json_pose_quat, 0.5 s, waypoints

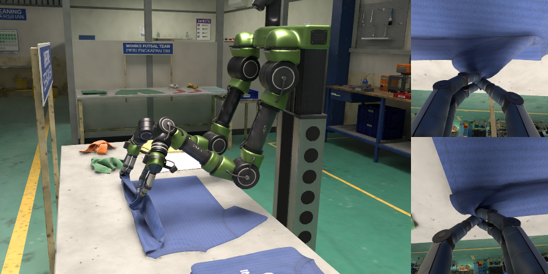R 643 -137 874, 40 6 -91, -16 99 0, 0, tips 0 -9 145, 12 4 146, -12 3 147. L 576 274 932, 40 4 -92, -9 100 0, 0, tips 0 5 145, 12 -8 145, -12 -7 148. Base. Camera 609 1565 1441, -19 -95 -23, -98 19 1
{"right": {"position": [0.643, -0.137, 0.874], "rotation": [0.207, -0.076, 0.975, 0.014], "gripper": 0.000, "thumb": [0.000, -0.009, 0.145], "index": [0.012, 0.004, 0.146], "middle": [-0.012, 0.003, 0.147]}, "left": {"position": [0.576, 0.274, 0.932], "rotation": [0.205, -0.044, 0.978, 0.011], "gripper": 0.000, "thumb": [0.000, 0.005, 0.145], "index": [0.012, -0.008, 0.145], "middle": [-0.012, -0.007, 0.148]}, "base": [0.000, 0.000, 0.000]}

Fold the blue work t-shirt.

{"right": {"position": [0.688, -0.131, 0.877], "rotation": [0.154, -0.094, 0.983, 0.014], "thumb": [0.000, 0.018, 0.130], "index": [0.012, -0.016, 0.136], "middle": [-0.012, -0.018, 0.135]}, "left": {"position": [0.653, 0.289, 0.931], "rotation": [0.153, 0.019, 0.988, -0.002], "thumb": [0.000, -0.020, 0.130], "index": [0.012, 0.006, 0.138], "middle": [-0.012, 0.015, 0.136]}}
